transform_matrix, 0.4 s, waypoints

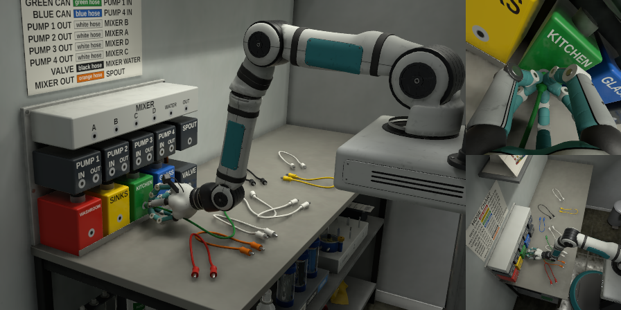R 755 -56 58, 95 0 -32, -10 -95 -30, 12, tips 0 -13 143, 11 -4 141, 7 10 142, -8 13 144, -15 -6 144. Base. Camera -95 1097 641, 44 -85 -29, -88 -47 3
matrix: 0.306 -0.104 0.946 0.755 -0.313 -0.950 -0.003 -0.056 0.899 -0.296 -0.323 0.058; gripper: 0.012; thumb: 0.000 -0.013 0.143; index: 0.011 -0.004 0.141; middle: 0.007 0.010 0.142; ring: -0.008 0.013 0.144; little: -0.015 -0.006 0.144
base: 0.000 0.000 0.000

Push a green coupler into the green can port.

matrix: 0.270 -0.083 0.959 0.763 -0.307 -0.952 0.004 -0.056 0.913 -0.296 -0.282 0.058; gripper: 0.000; thumb: 0.000 0.002 0.133; index: -0.005 0.002 0.129; middle: -0.006 -0.007 0.127; ring: 0.005 -0.008 0.126; little: 0.009 0.003 0.126
